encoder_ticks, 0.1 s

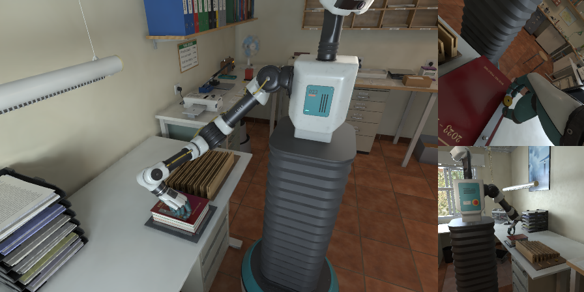R joints 19 40 62 70 -104 -117, 347 -456 97, 0 0 -100, -21 98 0, 31, tips 15 24 124, 24 70 125, 6 70 125, -10 41 66, -21 39 60. Torso joints 439. Base. Camera 940 26 864, -77 -37 -51, -41 91 -4
2261,2502,2751,2844,862,720,31,15,24,124,24,70,125,6,70,125,-10,41,66,-21,39,60,439,0,0,2048

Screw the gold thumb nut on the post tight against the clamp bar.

2261,2501,2752,2842,861,722,27,15,27,124,24,67,125,7,68,125,-10,41,65,-21,39,60,439,0,0,2048
